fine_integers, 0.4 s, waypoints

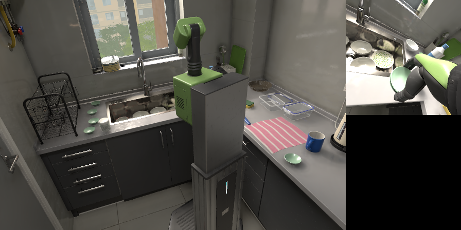R 531 -329 968, 0 0 -100, 76 -66 0, 72, tips 15 5 124, 24 92 126, 6 90 125, -10 43 56. Base. Camera -701 596 1710, 73 -45 -51, -56 -82 -8
53117,-32918,96794,-28557,-13036,-4,7161,1450,454,12425,2410,9233,12583,625,8996,12518,-998,4268,5576,0,0,0

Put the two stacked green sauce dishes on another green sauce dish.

53063,-33072,96857,-28547,-13036,-31,5695,1590,2618,12328,2294,8052,12660,635,7922,12368,-996,4271,5570,-926,-24,675
